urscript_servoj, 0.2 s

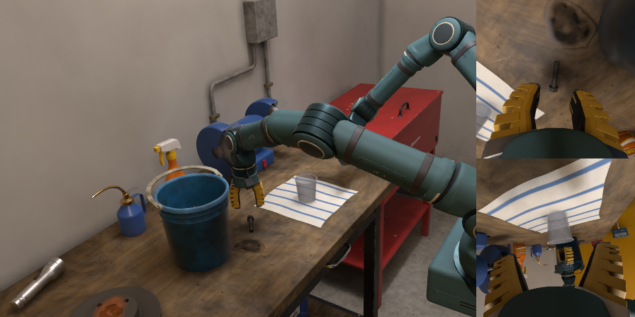R joints 20 41 6 99 -133 -44 54, 605 -169 112, 27 76 -59, -94 33 0, 81. L joints 4 61 17 62 -38 66 -30, 698 144 84, 0 0 -100, 80 61 0, 44. Torso joints 160. Camera -59 1040 758, 60 -69 -41, -78 -61 -11
servoj([0.3577, 0.7136, 0.1108, 1.7234, -2.3144, -0.7607, 0.9405]) # right
rq_move(18) # right
servoj([0.0770, 1.0570, 0.2895, 1.0766, -0.6645, 1.1512, -0.5298]) # left
rq_move(128) # left
set_torso([0.160])

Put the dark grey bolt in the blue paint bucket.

rq_move(19) # right
servoj([0.0790, 1.0733, 0.2820, 1.0793, -0.6670, 1.1308, -0.5181]) # left
rq_move(132) # left
